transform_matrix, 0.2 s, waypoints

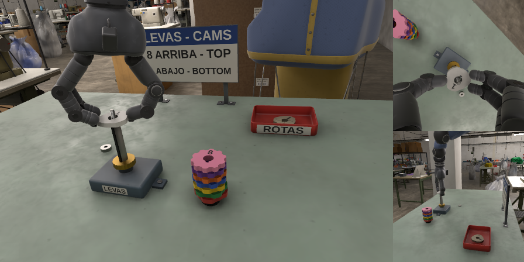R 888 -80 132, 13 -11 -99, 75 -64 17, 42, tips 0 -34 158, 15 30 161, -15 30 161. Camera 1140 293 315, -70 -54 -46, -58 81 -8
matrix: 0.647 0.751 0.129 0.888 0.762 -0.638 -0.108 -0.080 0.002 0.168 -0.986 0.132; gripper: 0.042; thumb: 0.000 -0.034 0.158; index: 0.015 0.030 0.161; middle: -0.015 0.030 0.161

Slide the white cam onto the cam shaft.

matrix: 0.647 0.751 0.130 0.888 0.763 -0.638 -0.107 -0.079 0.003 0.169 -0.986 0.127; gripper: 0.027; thumb: 0.000 -0.027 0.156; index: 0.015 0.022 0.157; middle: -0.015 0.023 0.157
